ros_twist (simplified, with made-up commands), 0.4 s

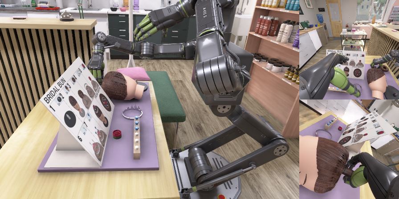R 598 -97 846, -5 1 -100, 17 99 0, 25, tips 15 26 124, 24 66 126, 6 66 125, -10 40 66, -21 39 60. L 358 149 1139, 30 -53 -80, -92 -37 -10, 96, tips 15 12 123, 21 -106 124, 4 -106 125, -13 -107 122, -28 -104 102. Base. Camera 415 928 1285, -7 -88 -47, -100 6 3

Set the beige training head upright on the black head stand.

right_twist: {linear: {x: 0.000, y: 0.000, z: 0.000}, angular: {x: 0.00, y: 0.00, z: 0.00}}
right_gripper: {position: 0.007}
right_thumb: {thumb_x: 0.005, thumb_y: 0.055, thumb_z: -0.020}
right_index: {index_x: -0.003, index_y: -0.026, index_z: -0.009}
right_middle: {middle_x: -0.001, middle_y: -0.024, middle_z: -0.011}
right_ring: {ring_x: 0.000, ring_y: 0.001, ring_z: -0.006}
right_little: {little_x: 0.000, little_y: 0.000, little_z: -0.005}
left_twist: {linear: {x: 0.000, y: 0.000, z: 0.000}, angular: {x: 0.00, y: 0.00, z: 0.00}}
left_gripper: {position: 0.096}
left_thumb: {thumb_x: 0.000, thumb_y: 0.000, thumb_z: 0.000}
left_index: {index_x: 0.000, index_y: 0.000, index_z: 0.000}
left_middle: {middle_x: 0.000, middle_y: 0.000, middle_z: 0.000}
left_ring: {ring_x: 0.000, ring_y: 0.000, ring_z: 0.000}
left_little: {little_x: 0.000, little_y: 0.000, little_z: 0.000}
cmd_vel: {linear: {x: 0.000, y: 0.000}, angular: {z: 0.000}}
